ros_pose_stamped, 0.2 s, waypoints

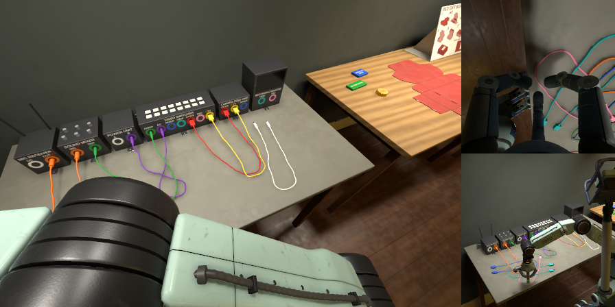R 216 573 55, 0 0 -100, 86 -51 0, 22, tips 0 -19 133, 17 9 133, -16 9 132. Base. Camera 48 180 589, 56 -25 -79, -41 -91 0
pose: {position: {x: 0.2164, y: 0.5725, z: 0.0553}, orientation: {x: 0.869, y: 0.495, z: -0.001, w: 0.001}}
gripper: {position: 0.0222}
thumb: {thumb_x: 0.0000, thumb_y: -0.0193, thumb_z: 0.1329}
index: {index_x: 0.0165, index_y: 0.0095, index_z: 0.1327}
middle: {middle_x: -0.0164, middle_y: 0.0095, middle_z: 0.1325}
base: {forward: 0.0000, left: 0.0000, turn_left: 0.000}

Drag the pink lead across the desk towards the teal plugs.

pose: {position: {x: 0.2159, y: 0.5722, z: 0.0549}, orientation: {x: 0.869, y: 0.495, z: 0.000, w: -0.001}}
thumb: {thumb_x: 0.0000, thumb_y: -0.0196, thumb_z: 0.1327}
index: {index_x: 0.0170, index_y: 0.0099, index_z: 0.1321}
middle: {middle_x: -0.0167, middle_y: 0.0098, middle_z: 0.1332}
base: {forward: -0.0001, left: 0.0000, turn_left: 0.000}
